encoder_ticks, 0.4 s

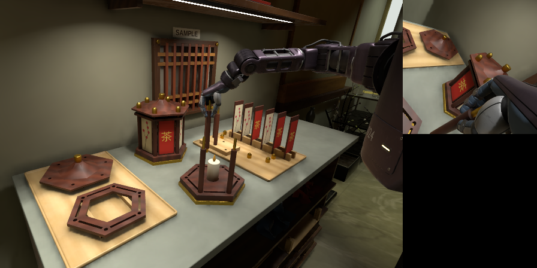R joints 85 83 -91 114 63 -54 40, 475 -346 214, 2 0 -100, 100 -1 2, 8, tips 12 28 104, 19 48 106, 4 49 105, -8 35 47, -18 35 43. Torso joints 771. Base. Camera 293 394 446, 25 -89 -37, -96 -29 6
3020,2989,1008,3342,2769,1437,2507,8,12,28,104,19,48,106,4,49,105,-8,35,47,-18,35,43,771,0,0,2048

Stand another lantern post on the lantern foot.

3055,2829,949,3392,2651,1354,2739,0,14,42,100,18,39,102,4,43,102,-9,36,47,-18,35,43,769,0,0,2048
